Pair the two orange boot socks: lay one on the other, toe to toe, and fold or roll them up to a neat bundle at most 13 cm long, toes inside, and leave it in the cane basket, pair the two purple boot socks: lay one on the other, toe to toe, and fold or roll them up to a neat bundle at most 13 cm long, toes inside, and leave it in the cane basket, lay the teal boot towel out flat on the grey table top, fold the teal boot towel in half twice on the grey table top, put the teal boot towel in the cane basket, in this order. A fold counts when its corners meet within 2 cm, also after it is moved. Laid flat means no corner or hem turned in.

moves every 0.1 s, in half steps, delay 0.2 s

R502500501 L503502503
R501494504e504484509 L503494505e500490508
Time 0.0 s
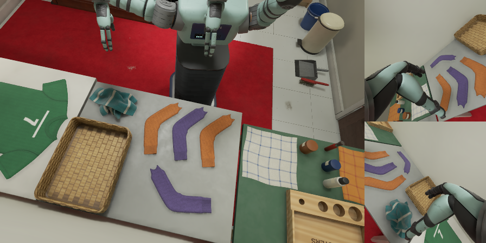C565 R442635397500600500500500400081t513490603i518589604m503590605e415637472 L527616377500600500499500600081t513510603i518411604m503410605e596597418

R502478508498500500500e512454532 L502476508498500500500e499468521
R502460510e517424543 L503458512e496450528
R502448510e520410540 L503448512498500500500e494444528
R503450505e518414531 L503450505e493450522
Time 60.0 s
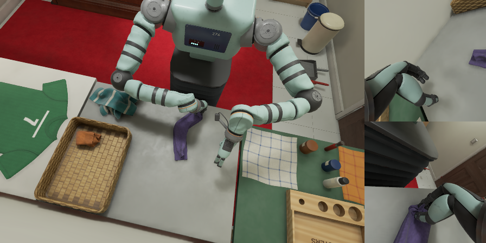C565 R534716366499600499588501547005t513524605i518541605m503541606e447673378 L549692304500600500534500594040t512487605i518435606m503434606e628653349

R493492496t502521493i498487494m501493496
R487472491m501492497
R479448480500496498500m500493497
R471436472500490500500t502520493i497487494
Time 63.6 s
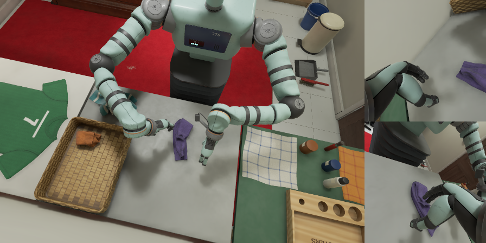C565 R485695332499600500594501535065t513500605i518579606m503578605e428652384 L528700308500600501519499598043t512488605i518433606m503432606e606659343

R442486516500536500500i500505499 L435524513500486500500
R444488515500534500500i500503499 L454520513500492500500
R456488513500528500500 L477510508498496500500
R467490510500520500500 L495504503
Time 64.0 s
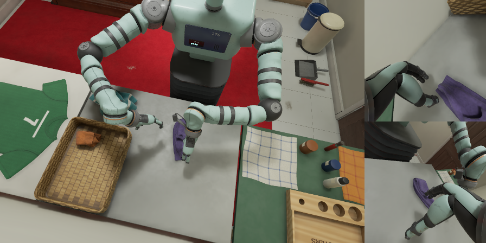C565 R471691335499600499600501508081t513490603i518589604m503589605e417649396 L513705311501600501509499600043t512488605i518433605m503432606e590663343

R483496506500512500500
L502500501500500502500
hold
hold
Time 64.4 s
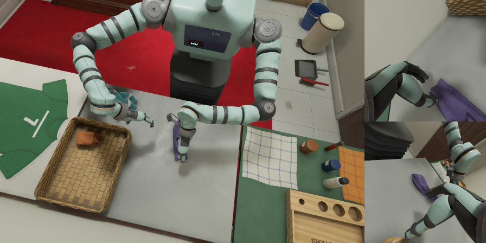C565 R467690337499600499600501498081t513489603i518587605m503590605e414648400 L512705311500600500508500600043t512488605i518433605m503432606e589663343

L502502501
hold
R504500501
hold
hold
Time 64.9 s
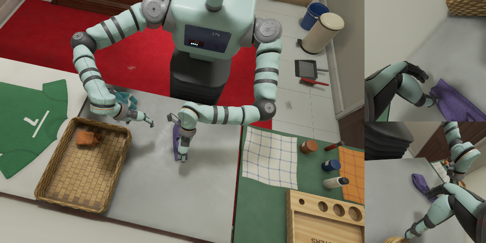C565 R467690336499600499600501498081t513489603i518587605m503590605e414648400 L512705311500600500508500600043t512488605i518433605m503432606e589663343

hold
L502516500
L501534498
L503544497
L503546497
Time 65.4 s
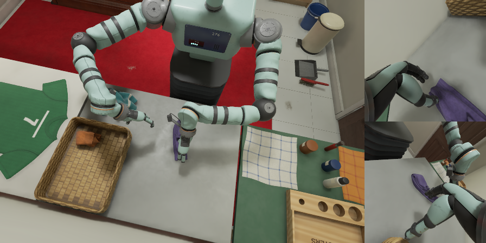C565 R467690336499600499600501498081t513489603i518587605m503590605e414648400 L512708311500600500508500600043t512488605i518433605m503432606e589665344

L502534500
L500520502t500497500i500503500m500504500
L501510504t500494500i500505500m500506500
Li500505500
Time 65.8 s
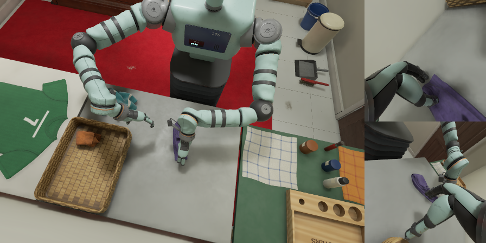C565 R467690336499600499600501498081t513489603i518587605m503590605e414648400 L512716310500600500508500600043t512488605i518433606m503432606e589668345

L503506503t501495500i500506500m500506500
L503506503t501495500i500506500m500506500
L503506505i500506500m500506500
L503506505t501495500i500506500m500506500
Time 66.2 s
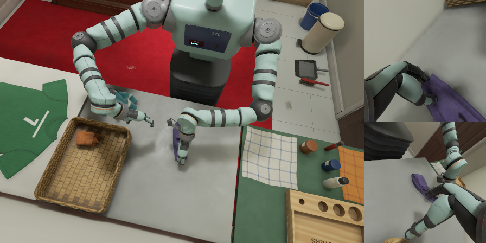C565 R467690337499600499600501498081t513489603i518587605m503590605e414648400 L512716311500600500508500600033t512485605i518439606m503439606e589668345

L503506505t501495500i500506500m500506500
Lt501495500i500506500m500506500
L501506504t501494500i500506500m500506500
L501506506t501494500i500506500m500507500
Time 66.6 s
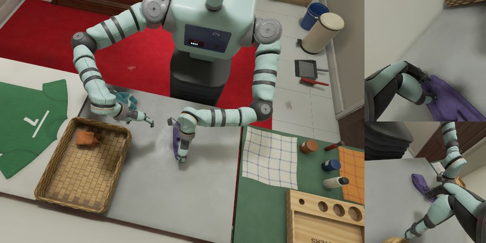C565 R467690337499600499600501498081t513489603i518587605m503590605e414648400 L513716312500600501508499600021t512481605i518447606m503448606e589669345

L503506505t501493499i500507499m500507499
L503506503t501493499i500507499m500507499
L503506503i500506499m500506499
L503506505t501495500i500505500m500506500
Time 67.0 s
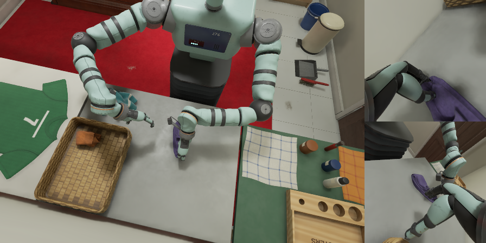C565 R467690337499600499600501498081t513489603i518587605m503590605e414648400 L513716313500600501508500600010t512477605i518454605m503455606e589669345

L503506505t501495500i500504499m500505500
L501506506t500494500i500504499
L501508506t500493500i500504499e500496498
L502504508t501491498i499504499m501505498
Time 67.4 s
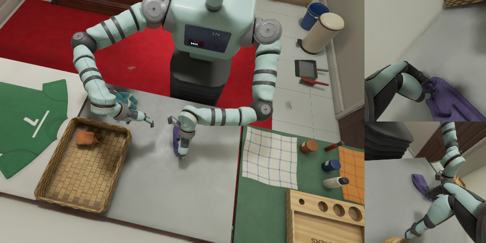C565 R467690337499600499600501498081t513489603i518587605m503590605e414648400 L513716313500600500508500600003t512474605i518458605m503459607e589669346

L503490512t502484495i498510496m501508496
L502472516t503477491i498514493m501511494
L499450523500502500500
L499438531500504500500
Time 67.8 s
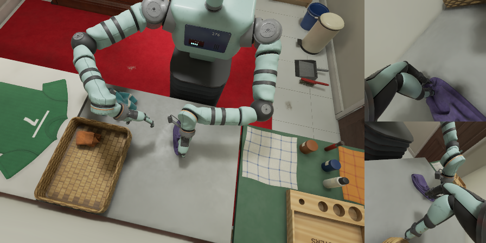C565 R467690336499600500600501498081t513489603i518587605m503590605e414648400 L513714315500600500508500600000t512472605i517459605m503459607e590667345

L499440537500514500500
L497450540500524498500
L498466535500530498500
L500478533500534500500
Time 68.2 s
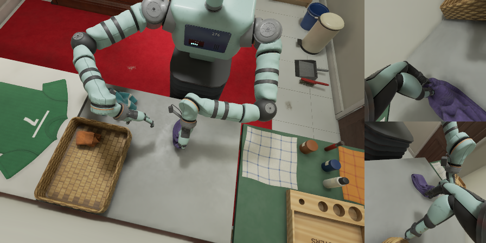C565 R467690337499600499600501498081t513489603i518587605m503590605e414648400 L512701322500600500516500599000t513472605i517459605m505460607e591662343

L500482533500534500500
L500484533500534500500
L501488537502534500500
L503496540502532500500
